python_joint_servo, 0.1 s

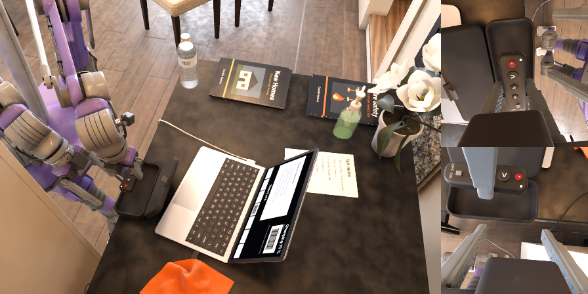R joints 27 -48 89 20 56 -33, 239 -251 74, 50 0 -87, 0 -100 0, 80. L joints -53 20 90 -13 93 -36, 309 -212 105, 0 17 -99, -100 -1 0, 32. Torso joints 270. Camera 637 -610 875, -13 57 -81, 97 22 0
right.servo_j([0.472, -0.834, 1.550, 0.345, 0.982, -0.574])
right.gripper.move(0.080)
left.servo_j([-0.929, 0.355, 1.563, -0.226, 1.619, -0.628])
left.gripper.move(0.032)
torso.move(0.270)

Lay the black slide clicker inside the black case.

left.servo_j([-0.927, 0.358, 1.592, -0.226, 1.619, -0.630])
left.gripper.move(0.023)
